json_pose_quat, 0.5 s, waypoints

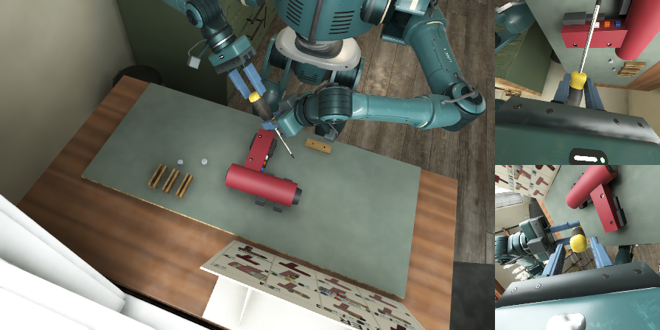R 413 -78 236, 23 67 -70, -22 -67 -71, 48. L 433 -18 176, -20 -62 -75, 95 -31 1, 27. Base. Camera 973 99 839, -51 -16 -85, -36 93 3
{"right": {"position": [0.413, -0.078, 0.236], "rotation": [0.380, -0.911, 0.147, -0.062], "gripper": 0.048}, "left": {"position": [0.433, -0.018, 0.176], "rotation": [0.207, 0.759, 0.548, -0.282], "gripper": 0.027}, "base": [0.000, 0.000, 0.000]}

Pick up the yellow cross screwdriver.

{"right": {"position": [0.420, -0.054, 0.208], "rotation": [0.380, -0.911, 0.148, -0.063]}, "left": {"position": [0.432, -0.018, 0.176], "gripper": 0.021}, "base": [0.000, 0.000, 0.001]}
